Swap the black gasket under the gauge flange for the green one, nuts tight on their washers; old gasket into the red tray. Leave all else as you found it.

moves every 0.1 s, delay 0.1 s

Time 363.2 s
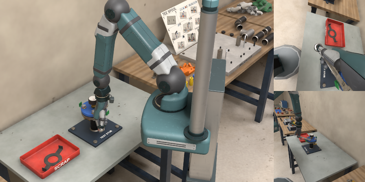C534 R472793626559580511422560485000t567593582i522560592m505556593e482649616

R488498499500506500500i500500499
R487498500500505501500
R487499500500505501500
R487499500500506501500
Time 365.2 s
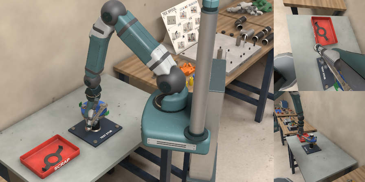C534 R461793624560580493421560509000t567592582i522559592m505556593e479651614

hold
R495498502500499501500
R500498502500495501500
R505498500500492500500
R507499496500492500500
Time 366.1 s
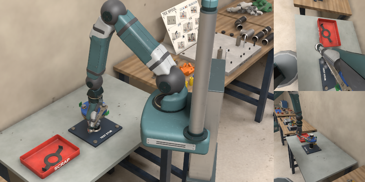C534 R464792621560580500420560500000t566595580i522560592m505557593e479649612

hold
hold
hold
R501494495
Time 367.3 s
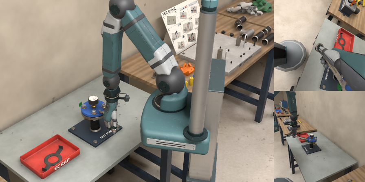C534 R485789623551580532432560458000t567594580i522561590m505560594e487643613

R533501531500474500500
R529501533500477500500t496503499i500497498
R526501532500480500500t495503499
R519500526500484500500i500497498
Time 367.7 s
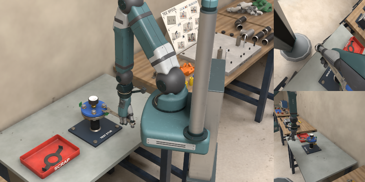C534 R498789636537580547450560437000t567594581i522560589m505561594e496643623

R513500519500489500500t494504498
R506500511t494504498i500497498m499501500
R502500504500498500500
Rt494504498
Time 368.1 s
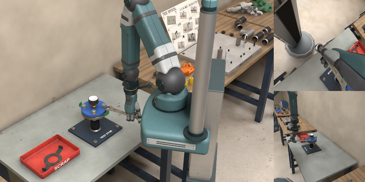C534 R503790643531580552459560431000t565595580i522560589m505561594e502643628

Ri500497498
Ri500496498
hold
Ri500496499
Rm500501499
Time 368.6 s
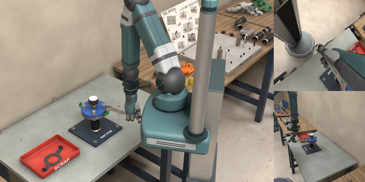C534 R503790643530580552460560431000t564595580i522559589m504561594e502643628

R500498500
R501491499
R499482497500501500500t496504498m501501499
R488474491500502500500i501497498
R474469484500502500500
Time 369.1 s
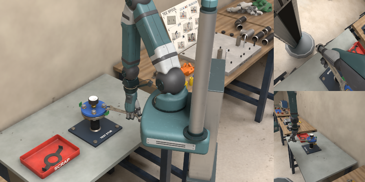C534 R503786642531580552459560431000t564595580i522559589m505560594e504640625

R461467475500504500500
R453468469501506500500t494504498
R447475466501508500500
R443485465500509500500t493505498
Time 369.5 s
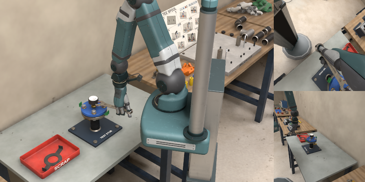C534 R489773633534580550456560433000t568594580i523559589m505560594e505632608

R441498465500512500500t491505498i499497499
R442511465500514501500t490506497
R448529468500514501500t490506497
R455543473500513501500t492505498
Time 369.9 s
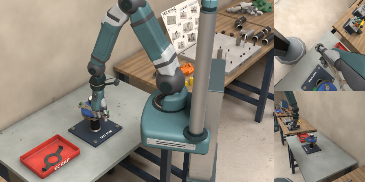C534 R466771618541580544446560441000t565595580i523559589m505560594e495634599

R463555478500512501500
R468560482500511501500
R473560484500510501500
R476554486500509502500
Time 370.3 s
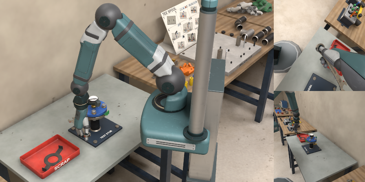C534 R450791609549579536437561451000t563596579i523559589m505560594e473650598

R481542489500507502500t494504499
R487529492500505502500t494503499
R494516496t494503499m499501498
R498506499
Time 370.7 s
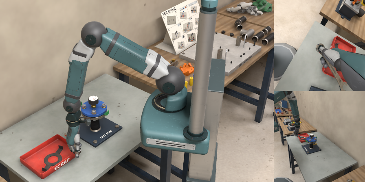C534 R442809604552579531432561458000t564596580i523559589m505560594e461666597

hold
Rt495503498
R500499500500500500500t496504498m500502499
hold
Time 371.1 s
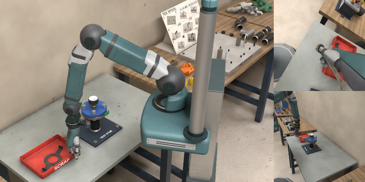C534 R441810603552580531432560459000t563596580i523559589m504560594e460668597

hold
hold
R500509500t495504497m500501499
R501518500t496503497
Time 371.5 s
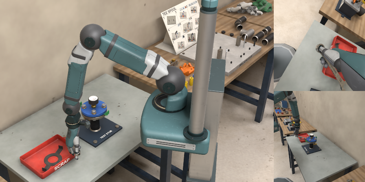C534 R441810603552580531432560459000t565595580i523559589m505561594e460668597

R501527499500501501500
R500530500t495503498
R500526500
R500517500500500500500
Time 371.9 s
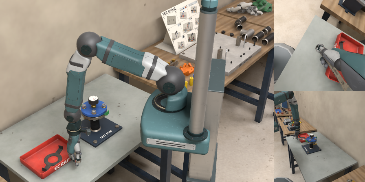C534 R442822603552580530431560460000t563596579i522559589m505561593e456676598

R500508500t497503498
Rm501501500
Ri499499500
Rt499502499
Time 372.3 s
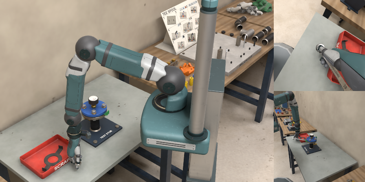C534 R442825603552580531431560459000t562597579i522558588m505561593e455680598

hold
Rt501500499
Ri501500500m500499500
Ri500507508m501509510
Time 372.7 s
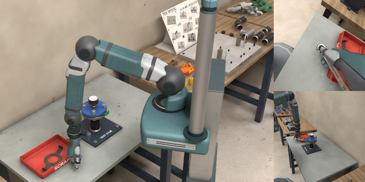C534 R442825603552580531431560459000t561598579i522558589m505561594e455680598

R500499500t502499500i500525517m501528518
R500498500t502499500i500528517m501532517
Rt503499501i501522510m499517508
Rt503499501i501505501m498502500
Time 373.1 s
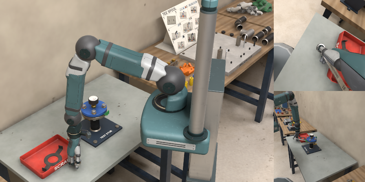C534 R442824603552580530431560460000t562597579i522581606m506588612e455680598

Rt502499501i501497498m499495499
Rt501499500i501495498
Rt502498500m500498500
Rt504498500
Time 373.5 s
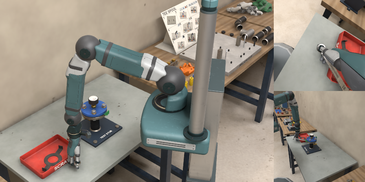C534 R442824603552580531431560460000t564596580i523581605m505585611e455680598

Rt502499500
hold
Rt502499500
Rt502499500
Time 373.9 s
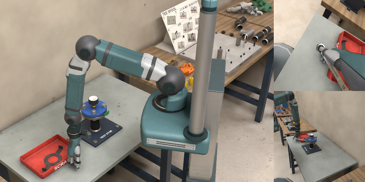C534 R442824603552580530431560460000t565595580i523580605m505584611e455680598

Rt500500499i499497498m500496498
Rt498500499i499487493m500486492
Rt499500500i499487493m500486492
Ri500488492m500487491
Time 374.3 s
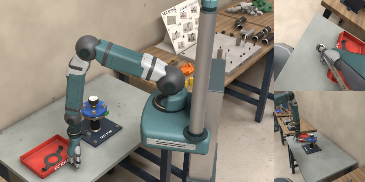C534 R442824603552580530431560460000t564596580i523573601m505576607e455680598

Ri500495497m500495496
Ri500497498m500497498
Ri500497497m500496497
Ri500496496m500495496
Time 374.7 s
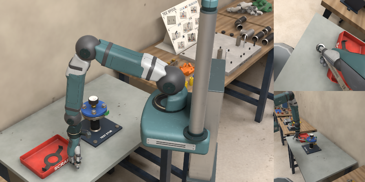C534 R442824603552580530431560460000t564595580i522565596m505567601e455680598

Ri500495495m500494495
Ri500496495m500495495
Ri500499499m500499499
hold
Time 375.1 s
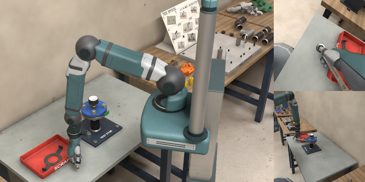C534 R442824603552580530431560460000t564595580i523560590m505561595e455680598

Rt500501499m500502501
R500494500
R500485500
R502473496500497500500
R506462491500491500500
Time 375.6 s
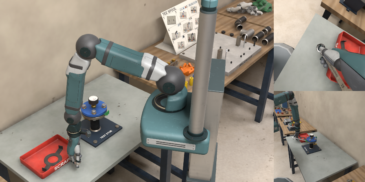C534 R442822603552580530431560459000t565596580i523561591m505563597e456677598

R514468480500481500500t499500500
R522486470500470500500
R523501468500468500500m500500499
R518504475500474500500
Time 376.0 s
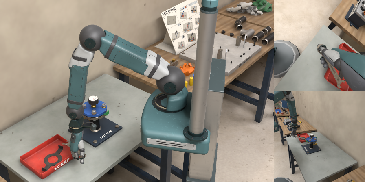C534 R447811596543580542443560444000t563596579i523561591m505563597e460666591

R511502487500485500500i499500500
R505500495t501499500
hold
R500500500500500500500t502499500i501500500
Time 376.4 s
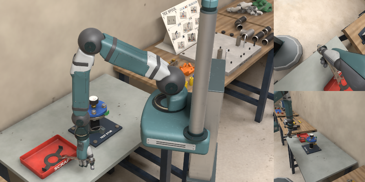C534 R451812590531580552459560431000t563596580i522561591m505562596e460666584

Ri501500500
hold
hold
hold
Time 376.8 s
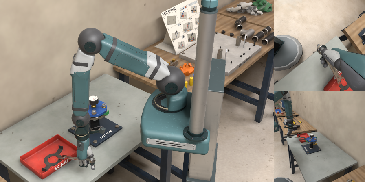C534 R451812590531580552459560431000t565595580i523561591m505562596e460666584

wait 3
Ri500512510m500514511
Ri500519513m500521515
Ri500516511m500518513
Ri500511505m500511505
